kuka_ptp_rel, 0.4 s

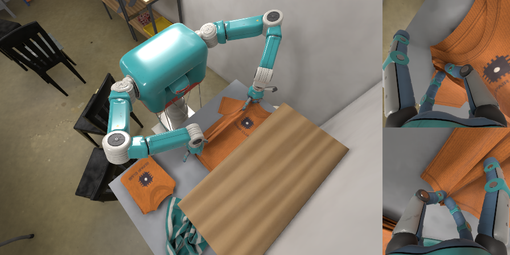R joints 104 56 -95 110 102 -73 71, 440 -173 50, 0 -1 -100, 100 0 0, 0, tips 0 -8 121, 76 0 122, 0 4 119, -76 0 122. L joints 92 71 -85 114 -82 78 63, 436 263 50, 0 0 -100, 100 2 0, 2, tips 0 6 123, 76 0 122, 0 -10 123, -76 0 122. Torso joints 323. Base. Camera 680 -334 949, -36 23 -90, 65 75 -7

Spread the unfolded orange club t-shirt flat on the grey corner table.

R: PTP_REL {A1 0.86, A2 0.56, A3 0.79, A4 0.25, A5 1.08, A6 -1.10, A7 -0.13}
L: PTP_REL {A1 0.85, A2 0.67, A3 0.71, A4 0.43, A5 1.11, A6 1.06, A7 -0.04}
L: GRIP(0.0)
